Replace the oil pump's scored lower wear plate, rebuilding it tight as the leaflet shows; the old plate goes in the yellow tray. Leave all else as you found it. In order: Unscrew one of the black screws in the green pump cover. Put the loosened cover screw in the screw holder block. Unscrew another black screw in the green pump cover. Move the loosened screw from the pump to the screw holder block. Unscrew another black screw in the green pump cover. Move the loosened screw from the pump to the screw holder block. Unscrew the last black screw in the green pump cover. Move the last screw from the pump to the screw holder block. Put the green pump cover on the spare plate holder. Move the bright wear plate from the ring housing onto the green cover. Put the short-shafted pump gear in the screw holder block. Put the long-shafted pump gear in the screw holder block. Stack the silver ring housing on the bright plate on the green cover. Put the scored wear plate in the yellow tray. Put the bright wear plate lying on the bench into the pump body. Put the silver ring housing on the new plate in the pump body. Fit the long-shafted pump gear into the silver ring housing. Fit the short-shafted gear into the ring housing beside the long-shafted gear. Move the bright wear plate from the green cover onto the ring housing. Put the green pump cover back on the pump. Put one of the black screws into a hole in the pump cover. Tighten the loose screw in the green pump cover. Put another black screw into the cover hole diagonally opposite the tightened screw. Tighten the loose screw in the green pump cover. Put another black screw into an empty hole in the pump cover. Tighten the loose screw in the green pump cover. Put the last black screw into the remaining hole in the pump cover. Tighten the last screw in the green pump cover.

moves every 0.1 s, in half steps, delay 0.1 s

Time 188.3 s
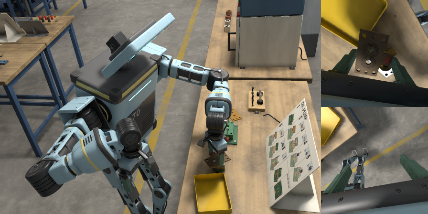C536 R456724451500600501447501415110e385695435 L532779517500600500466499594078e546723595

L466516400498544498500e448498405
L468520410498536498500e445502413
L473524423498524500500e445506427
L483532449498512500500
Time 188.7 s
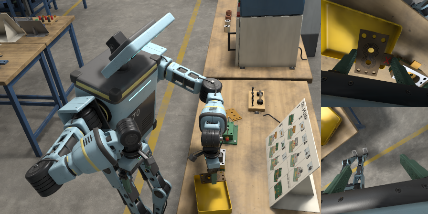C536 R456724450500600501447501415110e385695435 L525784496500600500495500600078e535723574

L493532476
L500520494498502500500
L502506500
hold
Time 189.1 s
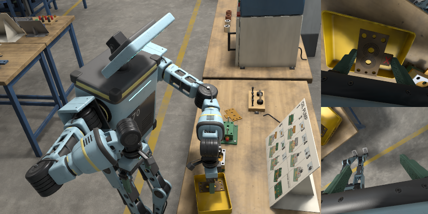C536 R456724451500600501447501415110e385695435 L523789491500600500500500600078e529726568

hold
L502518500502498500500
L502538500
L500546500
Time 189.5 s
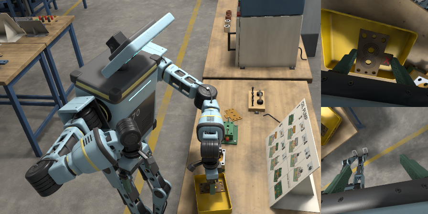C536 R456724451500600501447501415110e385695435 L523794491500600501499499600078e527728567

L500540500500500498500
L500530502
L500520500
L500510500
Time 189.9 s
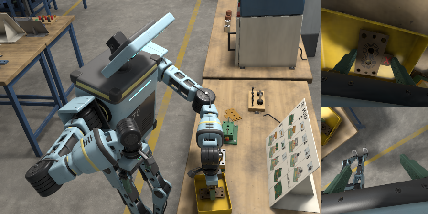C536 R456724451500600501447501415110e385695435 L523801491501600501499499600078e525731567

hold
hold
L500500500500500500517
L500496500
L500480500
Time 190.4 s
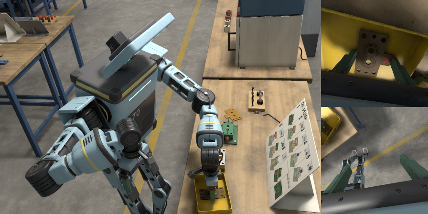C536 R456724451500600501447501415110e385695435 L523801492501600501499499600090e525731566

L500462500
L502446504
L505440512500496500500e527466514
L516442539500486500500
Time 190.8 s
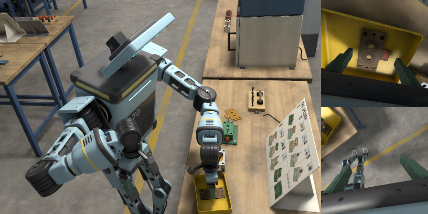C536 R456724450500600501447501415110e385696435 L524792492501600501499499600095e529726568

L528448568500472500500
L537460586500456502500
L540474594500446502500
L540484598502440500500
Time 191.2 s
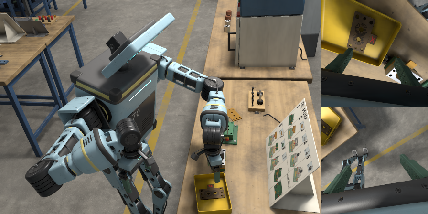C536 R456724451500600501447501415110e385696435 L530782507501600500473500596095e542724586

L540486598502438500500e540498596
L540486598500438502500e534496598
L540486598500438502500e526496599
L540488598502438502500
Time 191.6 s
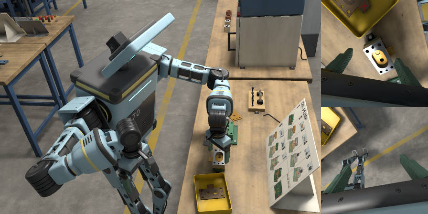C536 R456724450500600501447501415110e384696435 L537778526501600500438501578095e548723602

L540486596502440500500
L540488596500440500500
L540488596500440500500
L540488596502440502500
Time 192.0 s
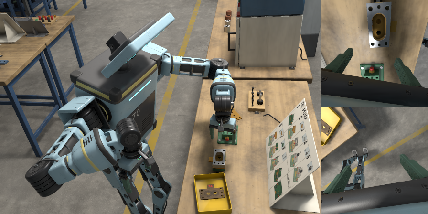C536 R456724450500600501447501415110e384695435 L547775550501600500407501536095e550722629

L540488596500440502500
L540490596500440500500
L540492594502444500500e479480587
L537494586500456502500e477478578
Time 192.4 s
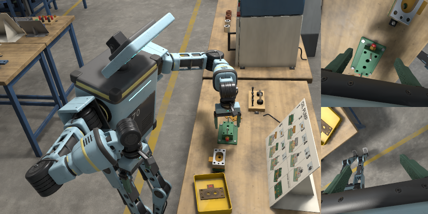C536 R456724451500600501447501415110e384695435 L555773571500600500400500491095e546720650

L533500576500470500500
L521514553500484500500
L512522529
L507516512
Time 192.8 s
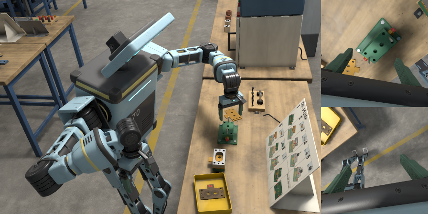C536 R456724451500600501447501415110e384695435 L561773585500600500404500472095e542718659

L502506502
hold
hold
hold
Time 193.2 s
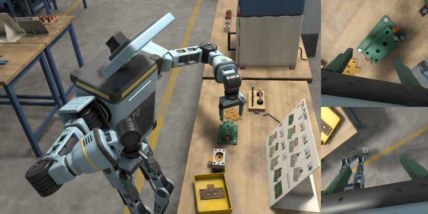C536 R456724451500600501447501415110e384695435 L562775586500600500404500472095e542718661

B499504500
B496510500
L502500504 B494516500
B491522501
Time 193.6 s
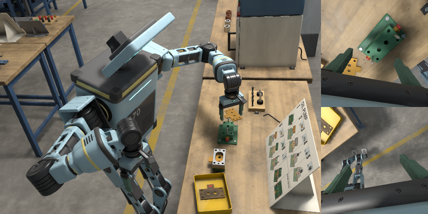C536 R456725453500600501447501415110e385695437 L562775589500600500404500472095e542718662

B489528501
B488531501
B488533501
B488534501
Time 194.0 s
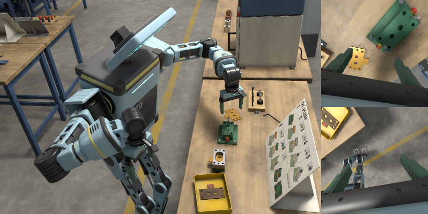C536 R459724467500600501447501415110e388695448 L565775603500600500404500472095e544718675

B488533501
B488530501
B490527500
B492522500
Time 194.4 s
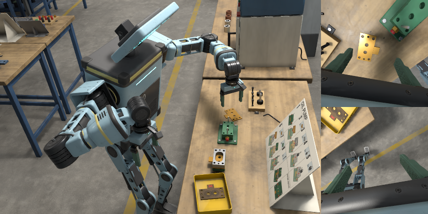C536 R463724483500600501448501415110e392695466 L568775620500600500404500471095e548718693

B494516500
B496509501
hold
hold
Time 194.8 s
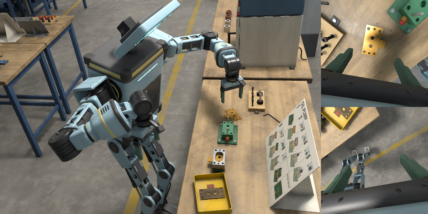C536 R464724488500600501448501415110e393695471 L569776625500600500404500471095e549718698

hold
hold
hold
hold
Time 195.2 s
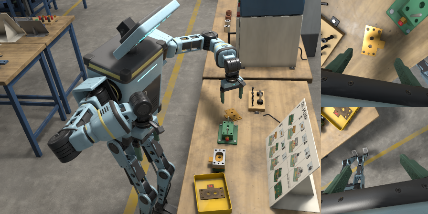C536 R464724487500600501448501415110e393695471 L569775624500600500404500471095e548718698

hold
hold
L500522498
L502548498
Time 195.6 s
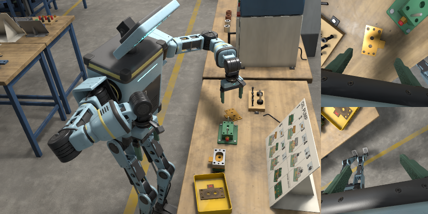C536 R464724488500600501448501415110e393695471 L569776624500600500404500471095e548718698

L502570498
L502576498
L500566498
L500546498
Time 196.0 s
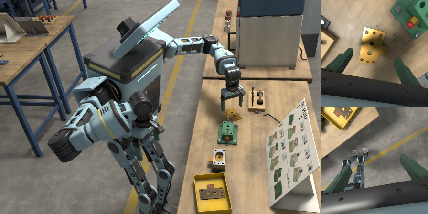C536 R464724488500600501448501415110e393695471 L569792624500600500404500471095e548725696

L500524500
L500508500
hold
hold
L498516502
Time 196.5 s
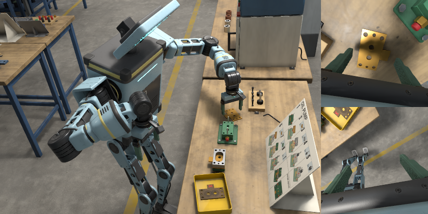C536 R464724488500600501448501415110e393695471 L569795624500600500404500471095e548726696

L498530504500500498500
L500532502
L500524500
L500514500
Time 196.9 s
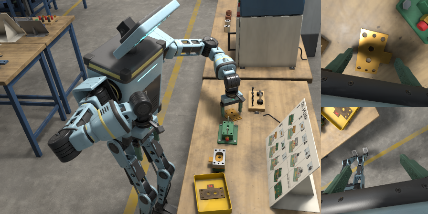C536 R464724488500600501448501415110e393695471 L569800624501600500404501471095e548728696

hold
L500500500
hold
L500500500500500500460
L500500500500500500460
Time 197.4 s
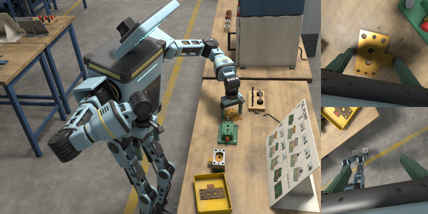C536 R464724488500600501448501415110e393695471 L569802624501600500404501471095e547729696

L500500500500500500460
L500500500500500500460
L500500500500500500490
L500500500500500500490
L500500500500500500490
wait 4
L500478500500502500500
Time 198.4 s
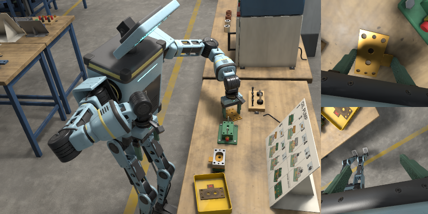C536 R464724488500600501448501415110e393695471 L569802624501600500404501471078e547728696

L498454496500506500500
L495430484500512500500e510472497
L488418473500520500500e515470485
L483414457500526500500e518476471
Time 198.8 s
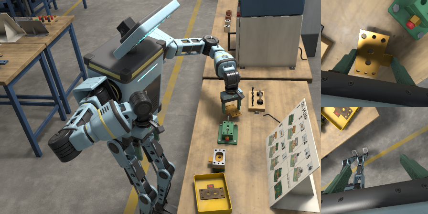C536 R464724488500600501448501415110e393695471 L568791622501600500402501478078e548725696

L478422443500528500500e521482455
L474438429502528500500e526490438
L469454418500528500500e525496424
L466474410500528502500e523502414
